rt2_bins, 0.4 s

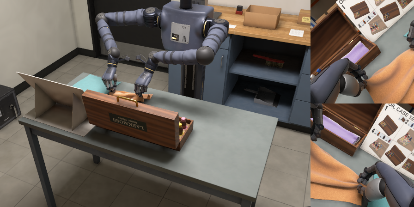R 477 -262 841, 2 18 -98, 100 7 4, 2, tips 16 41 122, 24 57 124, 7 58 124, -10 43 56, -22 42 51. L 491 -64 878, 1 -5 -100, -99 11 -2, 0, tips 16 -42 122, 24 -56 125, 5 -54 124, -10 -43 56, -22 -41 51. Base. Camera 1839 814 1885, -72 -42 -56, -49 87 -1

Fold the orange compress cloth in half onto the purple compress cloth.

0 128 128 128 128 128 128 255 128 128 128 128 128 128 128 128 128 128 128 128 128 128 128 147 130 126 128 128 128 255 128 128 128 128 128 128 128 128 128 128 128 128 128 128 128 128 128 128
